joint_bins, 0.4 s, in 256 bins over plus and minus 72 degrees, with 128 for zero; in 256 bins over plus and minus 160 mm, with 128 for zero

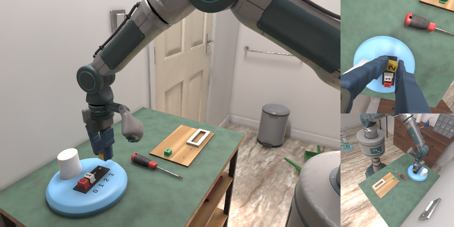R joints -25 55 77 -1 48 -80, 635 273 102, 0 -1 -100, -97 -25 0, 23. Torso joints 246. Base. Camera 29 568 551, 67 -61 -43, -67 -74 1

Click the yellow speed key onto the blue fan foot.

124 133 122 129 130 117 0 128 128 128 128
